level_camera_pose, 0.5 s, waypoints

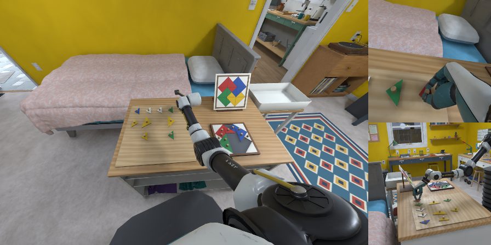R -1 603 660, -40 91 9, 23 0 97, 2, tips 15 34 125, 16 57 126, 6 44 74, -10 40 66, -21 39 59. Base. Camera 635, 2 76 65, 100 -3 0
R500651415460591509523500597002t500500500i500500500m500500500r500500500l500500500 B500500500

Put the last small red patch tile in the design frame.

R502644413460591508519500598000t500502499i500498499m500500498r500501498l500501498
